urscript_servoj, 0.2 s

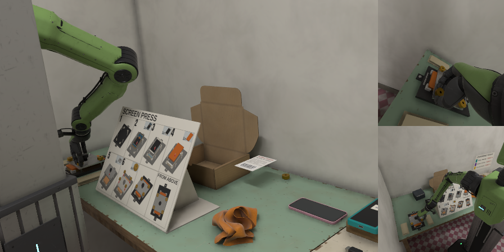R joints -41 54 101 -30 71, 294 -462 53, 4 -3 -100, 91 -41 5, 19, tips 16 30 124, 24 63 125, 6 64 125, -10 40 65. Torso joints 805. Base. Camera -927 370 528, 61 -75 -26, -79 -60 -10
servoj([-0.7163, 0.9473, 1.7546, -0.5261, 1.2420])
rq_move(205)
set_thumb([0.016, 0.030, 0.124])
set_index([0.024, 0.063, 0.125])
set_middle([0.006, 0.064, 0.125])
set_ring([-0.010, 0.040, 0.065])
set_torso([0.805])
set_base([0.000, 0.000, 0.0000])

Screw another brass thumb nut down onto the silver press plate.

servoj([-0.6565, 0.8879, 1.7995, -0.7667, 1.3770])
rq_move(250)
set_thumb([0.018, 0.051, 0.117])
set_index([0.022, 0.053, 0.121])
set_middle([0.006, 0.056, 0.121])
set_ring([-0.010, 0.040, 0.062])
